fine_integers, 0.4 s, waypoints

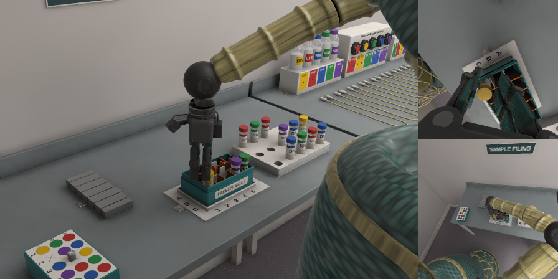R 636 11 105, 0 0 -100, 85 -53 0, 34. Base. Camera -213 491 669, 77 -46 -44, -50 -87 3
63573,1094,10546,-27451,-15204,13,3441,0,0,0

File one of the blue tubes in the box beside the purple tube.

64214,-2338,13752,-27451,-15208,-2,3704,7,1,1
